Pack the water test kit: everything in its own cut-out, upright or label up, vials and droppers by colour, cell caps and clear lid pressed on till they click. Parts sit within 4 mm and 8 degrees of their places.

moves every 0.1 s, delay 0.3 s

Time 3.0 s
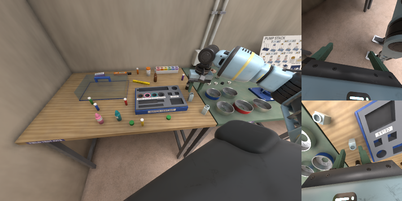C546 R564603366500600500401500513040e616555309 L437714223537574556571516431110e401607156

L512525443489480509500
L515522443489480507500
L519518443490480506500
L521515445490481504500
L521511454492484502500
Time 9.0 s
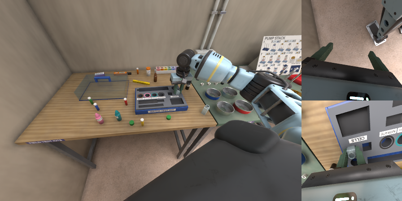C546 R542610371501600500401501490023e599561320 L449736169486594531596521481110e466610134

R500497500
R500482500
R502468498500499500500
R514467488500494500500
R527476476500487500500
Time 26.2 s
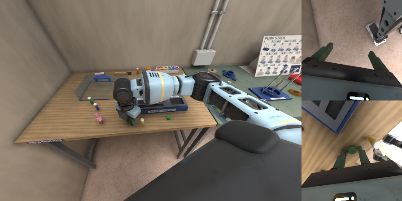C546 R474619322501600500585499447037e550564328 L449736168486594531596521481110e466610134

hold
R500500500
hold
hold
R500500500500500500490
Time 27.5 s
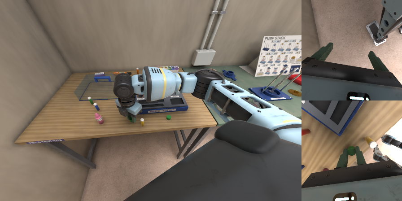C546 R476613324501600501584500445024e552562328 L449736169486594531596521481110e466610134

R540487534500515500500e536490499
R540490534500515500500
R540491535500516500500
R541491535500516500500
R541492535500515500500
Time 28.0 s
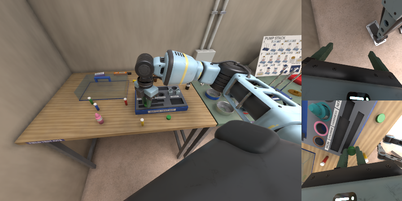C546 R496602341501600501568500427024e570555329 L449736169486594531596521481110e466610134

R541492535501514499500
R539492534501513499500e520493494
R537492532501511500500e517492495
R530494526500507500500e512494496
R521497518500504500500
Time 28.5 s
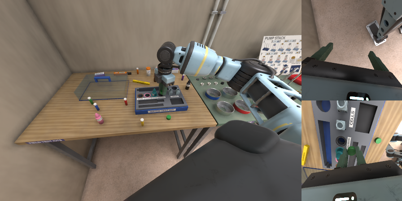C546 R518598360502600501545500411024e585553326 L449736168486594531596521481110e466610134

R510497509
hold
R500500500
hold
R499501500
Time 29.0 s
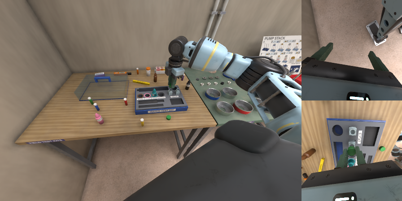C546 R530596370501600501536500407024e591551324 L449736168486594531596521481110e466610134

R500506500
R501511501
R501514501499501500500
R500514500
R500512500500500500500
R500511500
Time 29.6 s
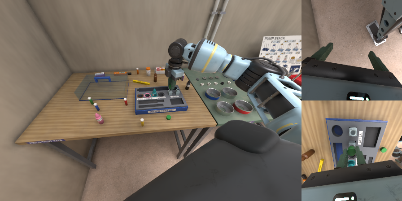C546 R530599370501600501536500407024e591552324 L449736169486594531596521481110e466610134

R500511500
R500515500
R500511501
R500512501
R500513501
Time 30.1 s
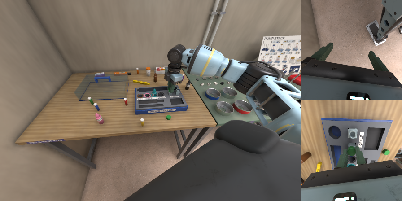C546 R530605370501600500536500407024e591554324 L449736169486594531596521481110e466610134

hold
hold
R500506501
R500501501500500500510
R500500501500500500508
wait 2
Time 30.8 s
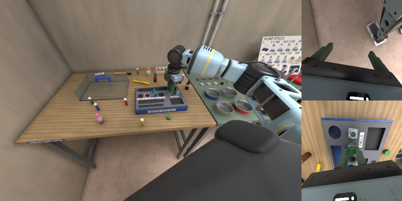C546 R530605370501600501535500406024e591555325 L449737169486594531596521481110e466610135

R499497500
R499485500
R499472497500499500500
R498470484500495500500
R496477470500489500500e511490496
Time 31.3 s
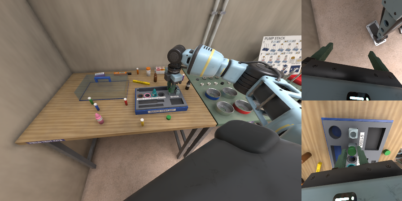C546 R530604370501600500535500406032e591554324 L449736169486594531596521481110e466610134

R495486463500485500500e513492495
R494494462499483500509
R495500464499483500500
R495501465499482501500
R495503466499482501500
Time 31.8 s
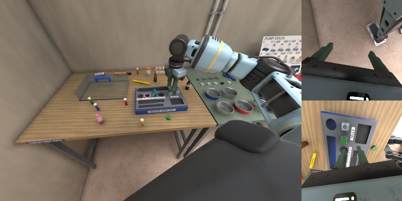C546 R528592360501600501548501412032e595550323 L449736169486594531596521481110e466610134

R495506466499482500500
R495513466499483500500
R496522467500484500500
R497535477500488500500
R498543488499494500500e501513498
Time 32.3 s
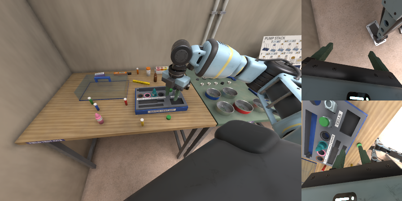C546 R525593341500600500574500433041e599551321 L449736169486594531596521481110e466610134

R500539496499498500500
R500528499
R500516500
R500505500
hold
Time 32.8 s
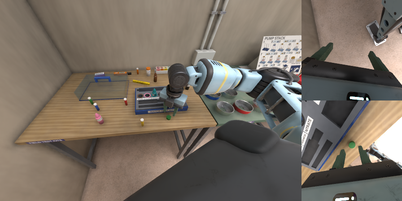C546 R524610331501600500585499447041e600557320 L449736168486594531596521481110e466610134

hold
R500507500
R499514500501500499496
R499515500
R500511500
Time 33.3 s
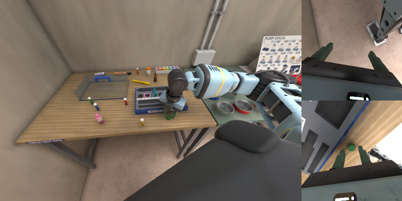C546 R524615331500600500585500447041e600558319 L449736169486594531596521481110e466610134

R501506500
hold
hold
R500500500500500500479
hold
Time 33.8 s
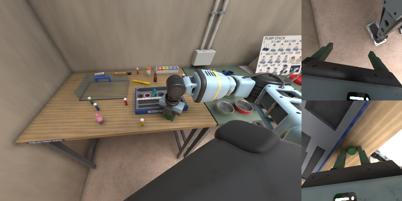C546 R524620331501600501585499447037e600561319 L449736169486594531596521481110e466610134

hold
hold
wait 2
R499485501
R500470502500501500500
R502459508500505500500
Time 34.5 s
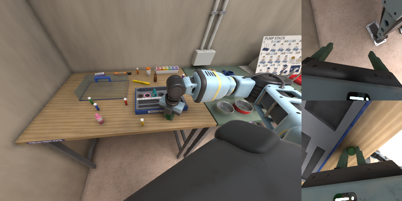C546 R524621331501600501585499447024e600561319 L449736169486594531596521481110e466610134

R506456515500510500500
R510462523500514500500e503483500
R513472530500516500500e504486499
R515483535500517500500e503492499
R515491536500518500500e502496499
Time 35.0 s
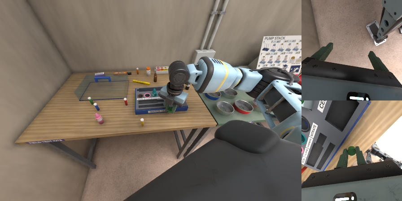C546 R525605334501600501581500441024e600555320 L449736169486594531596521481110e466610134

R516497537500518500500e500498500
R516499538501517500500
R517500540501517500500
R517499540501516500500
R515500533501512499500
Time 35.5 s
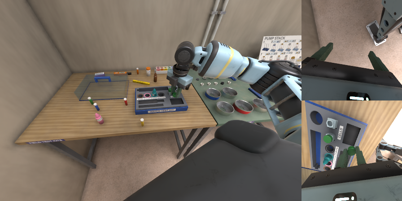C546 R533596352501600500558499419024e602551319 L449736169486594531596521481110e466610134

R511500524501507499500
R505500512500503500500
R501500504
R500500500501500500500
hold
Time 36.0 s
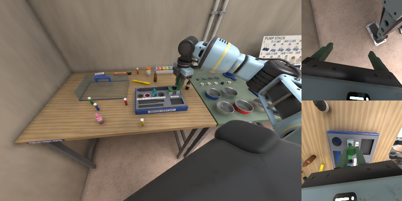C546 R541596370502600500536500407024e599551321 L449736169486594531596521481110e466610134

R500500500500500500500
hold
hold
R501506499
R501512499
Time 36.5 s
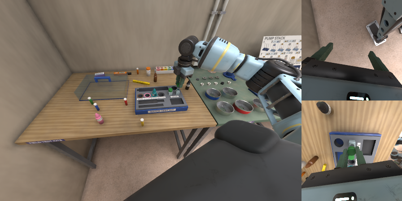C546 R541596371501600501536500407024e599551321 L449736169486594531596521481110e466610134

R501514500
R500513500
R500512500
R500511500
R500510500
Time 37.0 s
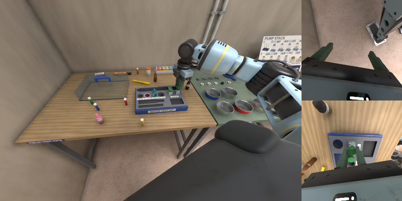C546 R541600371501600501536500407024e599552320 L449736169486594531596521481110e466610134

R500509500
R500509500
R501511500499500500500
R501511500
hold
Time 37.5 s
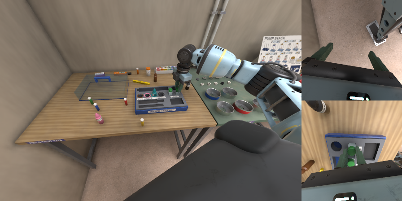C546 R541604371501600501536500407024e600554321 L449736169486594531596521481110e466610134

hold
R500505500500500500500e501497500
R500501500500500500510
R500500501500500500508
hold
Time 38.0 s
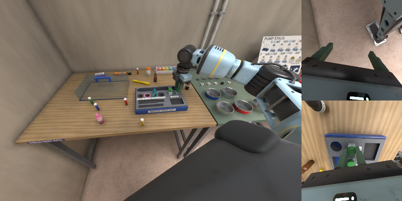C546 R542605371501600500536500407024e600554321 L449736169486594531596521481110e466610135

hold
R500496500
R500484500
R500471500
R499468500
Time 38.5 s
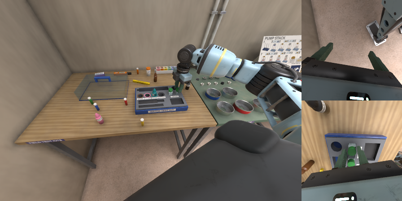C546 R542604371501600501536500407032e600553320 L449736169486594531596521481110e466610134

R499473500
R500485500
hold
hold
hold
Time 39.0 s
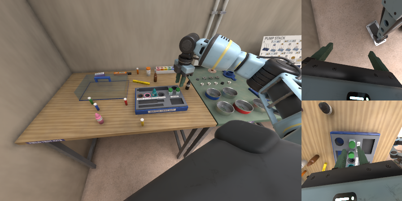C546 R541592371501600501536500407032e599549321 L449736169486594531596521481110e466610134

B505497505
B513491515
B523485526
B532480535
B540475543
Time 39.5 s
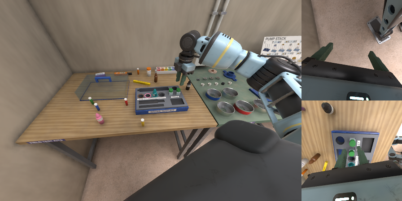C546 R541590371501600501536500407032e600549321 L449736169486594532596521481110e465610134

B546472550
B550469555
B553468558
B554468559
B553468558
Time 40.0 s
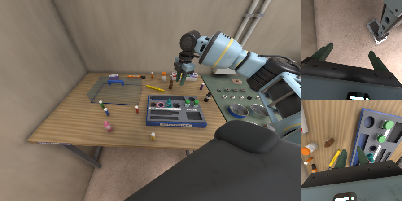C546 R541591371501600501536500407032e601549316 L448736169486594531596521481110e464610132

B550470555
B546472551
B540476544
B532481535
B523486525
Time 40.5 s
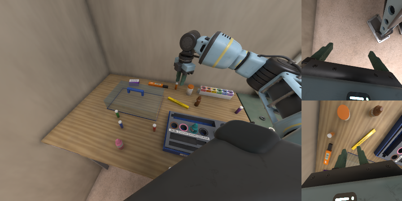C546 R541591371501600500536500407032e601549316 L448736168486594531596521481110e464610132

B513491515
hold
hold
hold
hold
